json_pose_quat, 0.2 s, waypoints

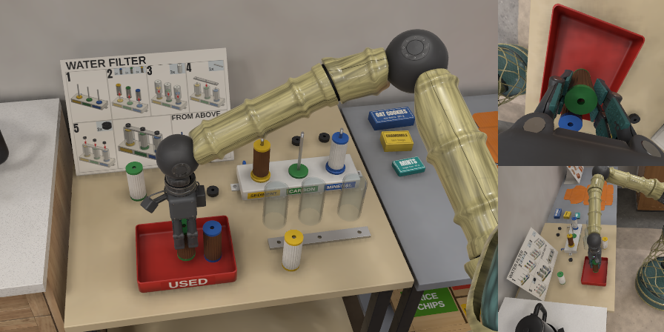R 764 -162 96, -1 0 -100, 75 -66 -1, 39. Camera 135 426 1132, 44 -57 -70, -78 -63 2
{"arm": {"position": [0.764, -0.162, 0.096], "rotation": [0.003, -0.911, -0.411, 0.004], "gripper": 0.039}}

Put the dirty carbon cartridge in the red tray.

{"arm": {"position": [0.763, -0.163, 0.081], "rotation": [0.003, -0.911, -0.412, 0.002], "gripper": 0.028}}
